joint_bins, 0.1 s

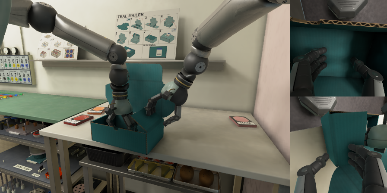R joints 77 64 -91 97 -58 18 39, 521 -270 105, 5 52 -85, 8 85 52, 50, tips 0 -35 145, 23 34 146, 0 33 147, -23 33 147. L joints 88 -14 -121 64 -61 11 76, 506 -115 20, 0 -1 -100, 10 100 -1, 62, tips 0 40 144, 23 -39 146, 0 -40 146, -23 -39 147. Torso joints 830. Base. Camera -68 -441 315, 91 35 -21, 36 -93 0

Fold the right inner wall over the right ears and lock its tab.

128 128 128 128 128 128 128 102 128 128 128 128 128 128 128 128 128 128 128 128 128 128 128 128 128 128 128 130 128 128 128 128 128 128 128 128 128 128 128 128 128 128 128 128
